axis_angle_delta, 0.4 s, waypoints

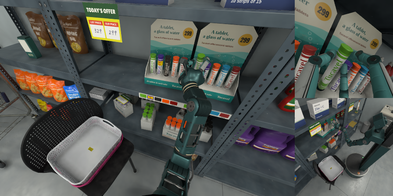R 680 -140 575, 89 -40 21, -40 -92 -3, 32, tips 0 -29 158, 19 11 152, -18 11 152. Base. Head 9 43. Camera 113 13 851, 73 12 -68, 16 -99 0

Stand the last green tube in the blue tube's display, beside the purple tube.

position: 0.3 0.1 -0.2; rotation: -0.42 -0.59 0.69 0.9; gripper: 1.7; thumb: 0.0 1.4 -0.4; index: -0.9 -0.6 -0.4; middle: 0.8 -0.5 -0.3
